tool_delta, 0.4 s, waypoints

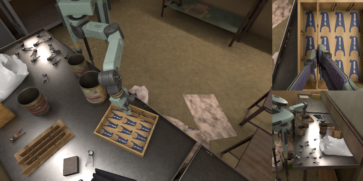R -49 752 390, 28 95 -12, -41 0 -91, 2. Base. Camera 840, -1 82 57, 100 1 0

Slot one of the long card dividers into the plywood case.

R495500510500500500498 B500500500
